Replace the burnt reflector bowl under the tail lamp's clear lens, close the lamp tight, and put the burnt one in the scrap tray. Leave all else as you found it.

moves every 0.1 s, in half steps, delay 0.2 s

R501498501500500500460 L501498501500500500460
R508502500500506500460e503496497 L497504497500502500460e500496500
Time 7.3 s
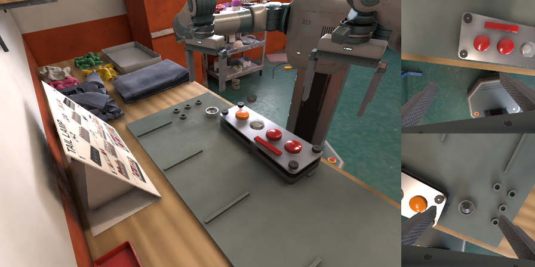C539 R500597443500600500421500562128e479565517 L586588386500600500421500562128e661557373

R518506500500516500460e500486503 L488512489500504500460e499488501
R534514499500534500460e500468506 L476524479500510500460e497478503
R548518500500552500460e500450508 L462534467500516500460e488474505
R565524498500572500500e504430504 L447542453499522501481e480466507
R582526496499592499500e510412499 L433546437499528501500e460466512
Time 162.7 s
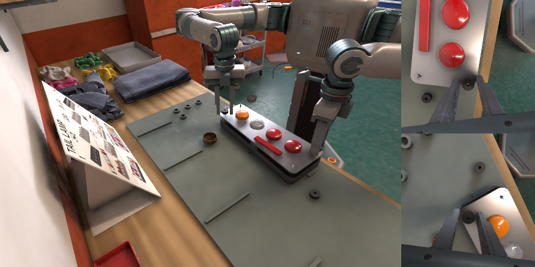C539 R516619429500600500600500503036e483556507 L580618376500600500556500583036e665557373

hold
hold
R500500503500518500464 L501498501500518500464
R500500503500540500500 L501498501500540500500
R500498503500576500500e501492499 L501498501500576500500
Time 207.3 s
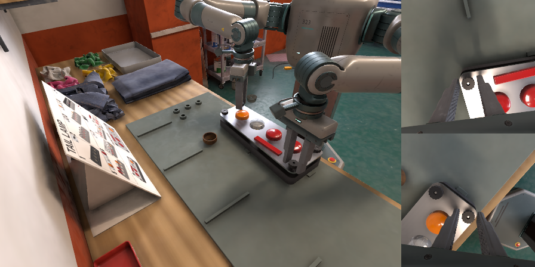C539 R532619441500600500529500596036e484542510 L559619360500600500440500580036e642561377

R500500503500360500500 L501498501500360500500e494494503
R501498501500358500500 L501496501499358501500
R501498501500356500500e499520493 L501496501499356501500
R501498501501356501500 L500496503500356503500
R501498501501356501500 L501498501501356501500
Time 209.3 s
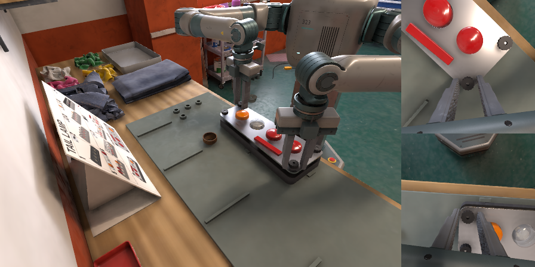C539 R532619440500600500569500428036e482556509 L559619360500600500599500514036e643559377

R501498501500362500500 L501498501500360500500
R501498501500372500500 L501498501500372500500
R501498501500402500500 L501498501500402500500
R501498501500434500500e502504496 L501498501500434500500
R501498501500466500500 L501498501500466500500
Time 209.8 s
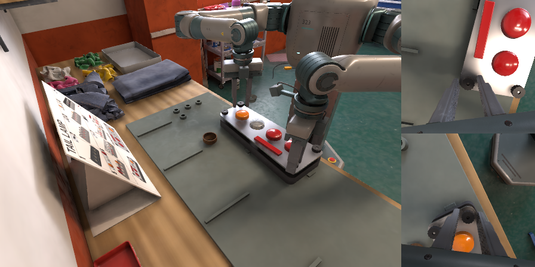C539 R532619440500600500599500516036e482558509 L559619360500600500545500589036e643559377

hold
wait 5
R501500501
hold
hold
hold
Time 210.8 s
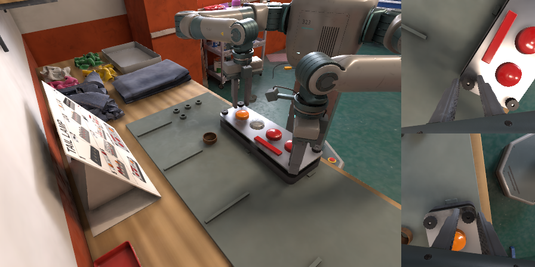C539 R532619440500600500595500531036e482558509 L559619360500600500531500595036e643559377

R501500501500516500464 L503498503500516500464
R501498501500538500500 L503498503500538500500
R501498501500576500500 L501498501500576500500
R501498501500608500500e501492499 L501498501499608499500
R501498501500630500500 L501498501499630499500
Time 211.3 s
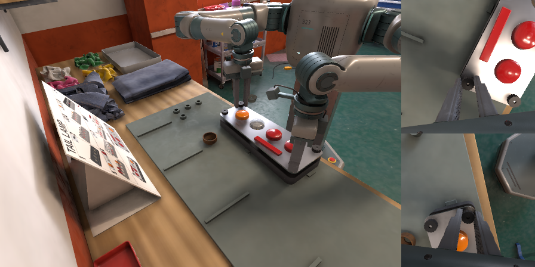C539 R532619440500600500599500511024e482558509 L559619360500600500549500587024e643559377

R501498501500640500500 L503498503500640500500
R501498501500644500500e501490499 L503498503500644500500
R501498501500644500500 L503498503500644500500
R501498501500644500500 L503498503500644500500
R501498501500644500500e503488497 L503498503500644500500
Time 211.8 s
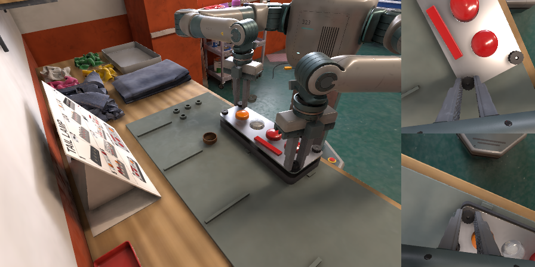C539 R532619440500600500562500422024e482556509 L559619360500600500600500505024e643560377

R501498501500644500500 L503498503500644500500
R503498500500644500500 L503498503500644500500
R503498500500644500500 L503498503500644500500
R503498500500644500500e503486497 L503498503500644500500
R503498500500644500500 L503496503500644500500
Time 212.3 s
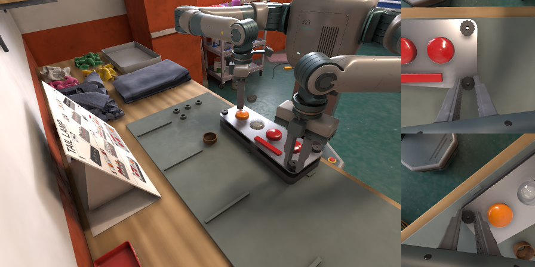C539 R532619441500600500462500408024e482553510 L559619360500600500553500415024e642560377

R503498500500644500500 L503498503500646500500
R503498500500644500500 L503498503500646500500
R503498500500644500500e504486496 L504496502500644500500
R503498500500646500500 L504496502500644500500
R501498499500646500500 L504496502500644500500
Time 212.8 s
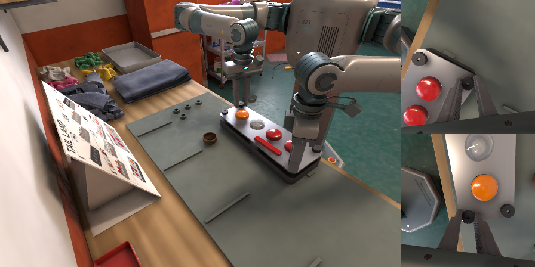C539 R532619441500600500401500489024e483550510 L559619360500600500451500413024e643560377

R501498499500644500500e504486496 L504496502500644500500
R500498500500644500500 L503496500500644500500
R500498500500644500500 L503496500500644500500
R500498500500644500500e504482499 L503496500500644500500
R500498500500644500500 L503496500500644500500
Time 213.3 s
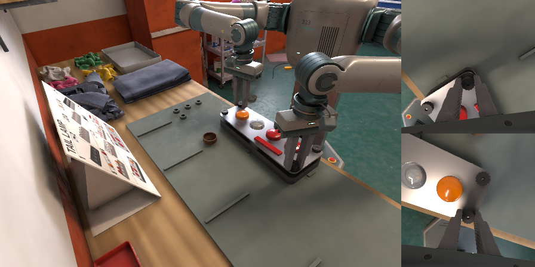C539 R532619441500600500442500582024e483547510 L559619360500600500400500501024e643561377

R500498500500638500500 L503496500500638500500
R500498500500628500500 L501496501499628499500
R501498501500600500500 L501496501497598500500
R501498501500566500500e504490496 L501496501499566501500
R501498501500534500500 L501496501500534500500
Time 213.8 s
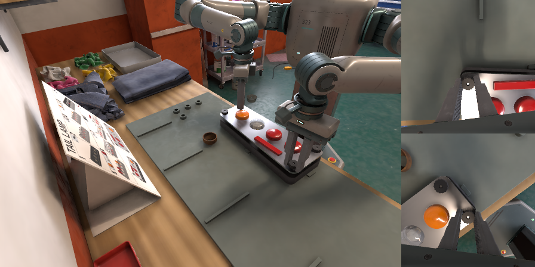C539 R532619440500600500534500594024e484543510 L559619360500600500444500583024e642561377

L501496501500516500500
hold
hold
hold
R501498501500484500515 L501496501499482501514
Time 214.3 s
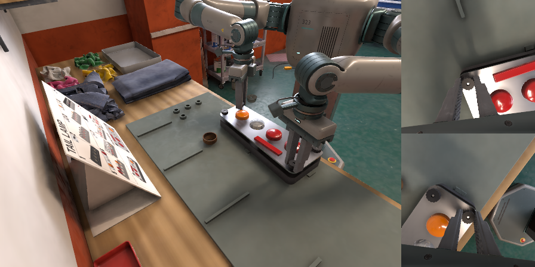C539 R532619440500600500548500588024e484542510 L559619360500600500458500591024e642561377

R501498501500462500512 L501496501497460500512
R500498503500424500500 L501498501499422499500
R501498501500392500500 L501500501500392500500
R501500501500370500500e497518494 L501500501500370500500e494496505
R501500501501360501500 L501498501500360500500
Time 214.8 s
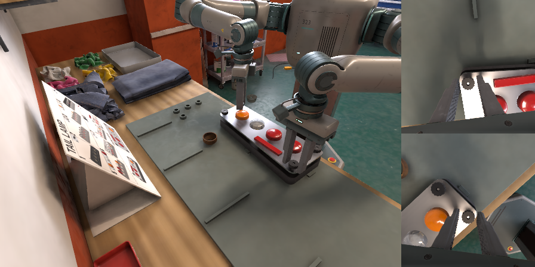C539 R532619440500600500513500599036e484544510 L559619360500600500427500568036e642561377

R501498501499356501500 L501496501500356500500
R501498501500356500500 L501496501501356501500
R500498503500356500500e499518496 L501498501499356501500
R501498501500356500500 L501498501499356501500
R501498501499356501500 L501498501500356500500
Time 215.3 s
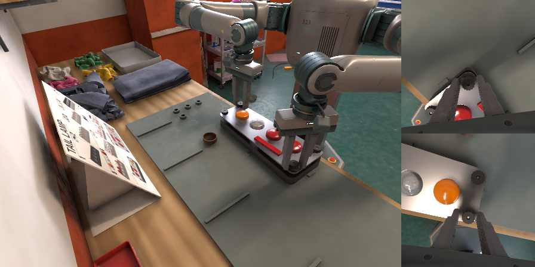C539 R532619441500600500420500561036e483548510 L559619360500600500404500471036e642560377

R501498501499356501500 L501496501500356500500
R501498501500356503500e499516496 L500498503500356500500
R501498501501356501500 L500498503499356501500
R501498501500356500500 L501498501499356501500
R501500501500356500500e500516494 L504498502500356503500
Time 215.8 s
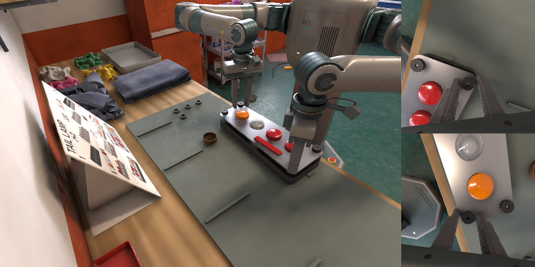C539 R532619440500600500409500460036e483551510 L559619360500600500479500402036e642560377

R501500501500356500500 L503498503501356501500
R501498501499356501500 L501498501500356500500
R501498501500356500500e499514499 L501498501500356500500
R500498503500356500500 L501498501500356500500
R501498501500356500500 L501498501500356500500
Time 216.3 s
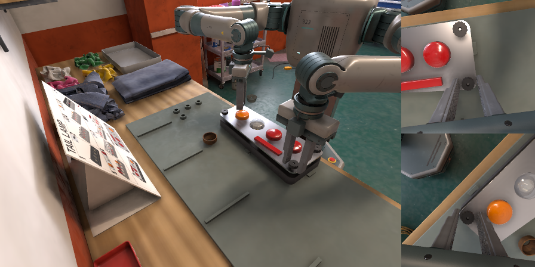C539 R532619440500600500491500400036e482554510 L559619360500600500576500435036e643560377

R503498500499356501500e499514499 L501498501500356500500
R501498501499356501500 L501498501500356500500
R501498501500356500500 L501498501500356500500e494494503
R501498501500356500500 L501498501500356500500
R501498501500362500500e500510497 L501496501500362500500
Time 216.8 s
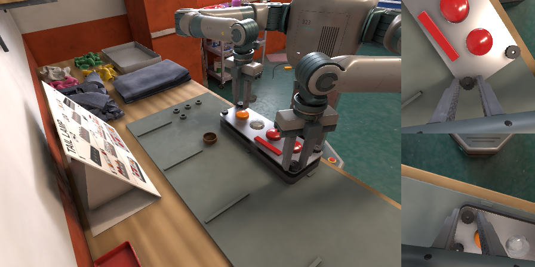C539 R532619441500600500583500444036e482557509 L559619360500600500594500535036e643560377

R501498501500372500500 L503498503500372500500
R501498501500402500500 L503498503500402500500
R501498501500434500500 L503498503500434500500
R501498501500466500500 L501498501500466500500
hold
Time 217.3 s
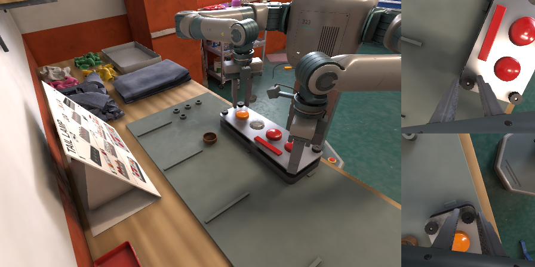C539 R532619440500600500597500525036e482558509 L559619360500600500537500593036e643558377

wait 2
L500498503500500500500
hold
R501498501500508500464 L501498501500508500464
R501498501500524500500 L503498503500524500500
R501498501500552500500 L503498503500552500500
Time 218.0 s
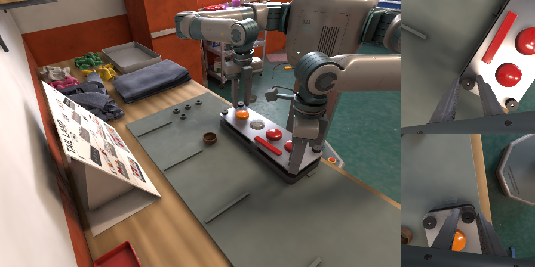C539 R532619440500600500595500530025e482559509 L559619360500600500532500595031e643558377

R501498501500588500500e501492499 L501498501500588500500
R501498501500618500500 L501498501500618500500
R501498501500636500500 L501498501500636500500
R501498501499642501500 L501498501500642500500
R501498501499644501500e501492499 L501498501500644500500
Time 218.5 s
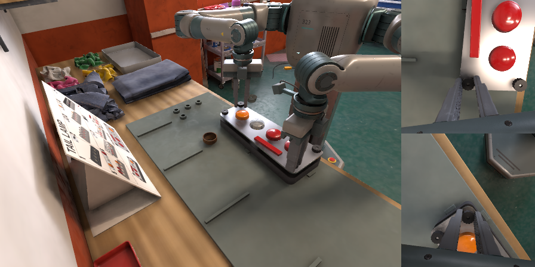C539 R532619440500600500594500466024e482557509 L559619360500600500582500557024e643559377

R501498501499644501500 L501498501500644500500
R501498501500644500500e503486497 L501498501500644500500
R501498501500644500500 L501498501500644500500
R501498501500644500500 L501498501500644500500
R501498501500644500500e503488497 L501498501500644500500
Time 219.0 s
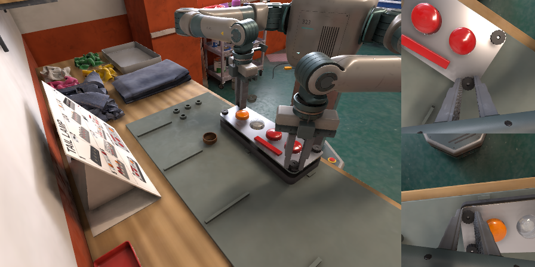C539 R532619441500600500516500401024e482555509 L559619360500600500590500455024e643559377

R501498501500644500500 L501498501500644500500
R503498500500644500500 L501498501500644500500
R503498500500644500500e503486497 L501498501500644500500
R503498500500644500500 L501498501500644500500
R503498500500644500500 L501498501500646500500
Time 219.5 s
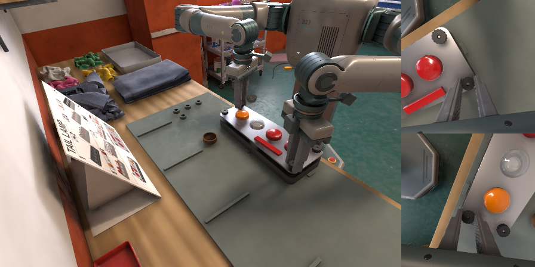C539 R532619441500600500422500438024e483552510 L559619360500600500504500400024e642560377

R501498501499644499500e503486500 L501498501500646500500
R500498500500644500500 L501498501500644500500
R500498500500646500500 L501498501500644500500
R500498500500646500500 L501498501500644500500
R500498500499644501500e503484500 L503498503500644500500
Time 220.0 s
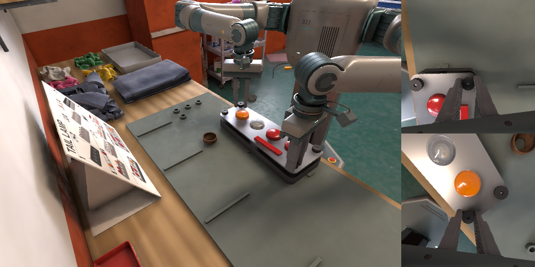C539 R532619441500600500408500539024e483548510 L559619360500600500414500448024e642560377

R500498500499644501500 L503498503500644500500
R500498500499644501500 L503498503500644500500
R500498500499642501500e503484500 L503498503500642500500
R500498500500636500500 L503498503500636500500
R500498500499618501500 L503498503500618500500
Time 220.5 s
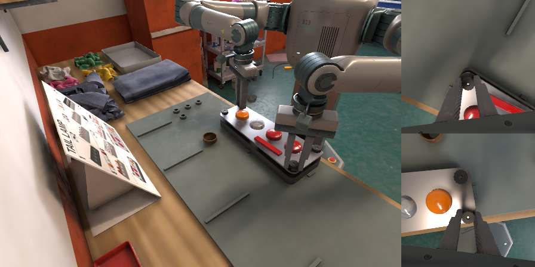C539 R532619441500600500489500599024e484545510 L559619360500600500413500550024e642560377

R500498500499586501500 L503498503500586500500
R500498500499552501500 L503498503500552500500
R501498501500526500500 L503498503500526500500
hold
hold
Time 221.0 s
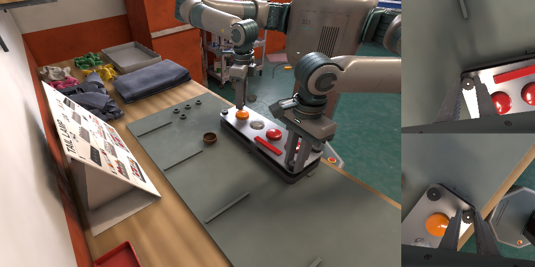C539 R532619441500600500547500588024e484543510 L559619360500600500456500590024e642561377

hold
R501498501499482501515e500500500 L503498503500482500515
R501498501499460501512 L503498503500460500512
R501498501500422500500 L501498501500422500500
R501498501500392500500 L501498501500392500500
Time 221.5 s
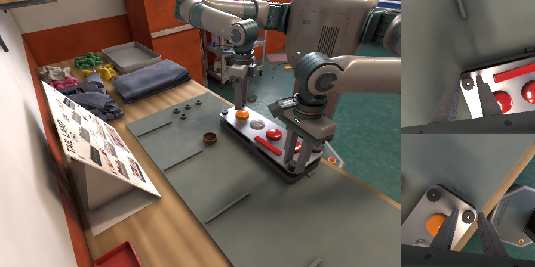C539 R532619440500600500540500591036e484543510 L559619360500600500450500587036e642561377

R499500501500370500500e497518497 L501498501500370500500
R500500503500360500500 L501498501500360500500
R501498501500358500500 L501498501500356500500
R501498501500356500500 L501498501500356500500
R501498501500356500500e499518496 L501498501500356500500e496496501
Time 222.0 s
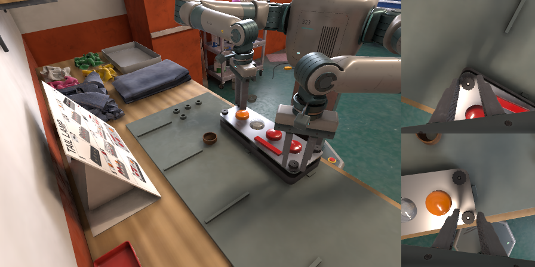C539 R532619440500600500453500588036e483546510 L559619360500600500401500513036e642561377

R501498501500356500500 L501498501500356500500
R501498501499356501500 L501496501500356500500
R501498501499356501500 L501496501499356501500
R501498501500356503500e499516496 L501498501499356501500
R501498501501356501500 L501498501499356501500
